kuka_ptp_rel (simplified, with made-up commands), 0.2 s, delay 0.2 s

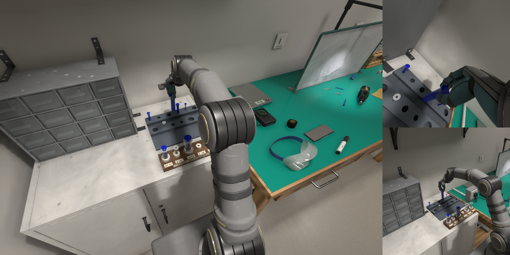R joints 11 25 4 79 5 39 -10, 615 -55 150, 2 0 -100, 100 -1 2, 14, tips 13 26 104, 20 52 105, 5 52 105. Torso joints 537. Base. Head -24 46. Camera 14 126 602, 63 -28 -72, -41 -91 0

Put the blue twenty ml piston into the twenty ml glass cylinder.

PTP_REL {A1 3.90, A2 -8.58, A3 -0.76, A4 9.07, A5 5.60, A6 0.31, A7 -7.56}
GRIP(0.0)
